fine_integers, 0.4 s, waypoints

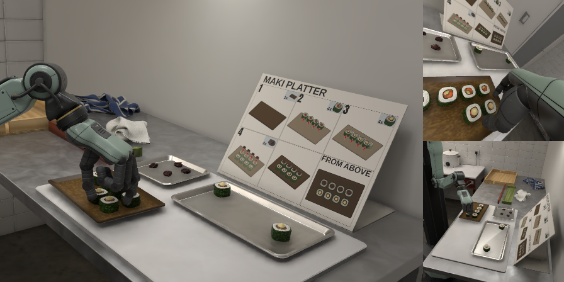R 427 -74 55, 0 0 -100, 90 -43 0, 35, tips 19 19 149, 19 93 150, 8 52 86, -13 49 77. Base. Camera 302 -1022 473, 32 90 -29, 95 -32 7
42676,-7441,5459,26523,16825,-31,3470,1930,1877,14862,1920,9314,14972,838,5200,8591,-1304,4854,7697,0,0,0

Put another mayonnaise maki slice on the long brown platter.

48413,-10700,8585,25461,18410,-36,3740,1937,1695,14863,1930,9523,14993,838,5231,8923,-1305,4825,7956,8,0,-3
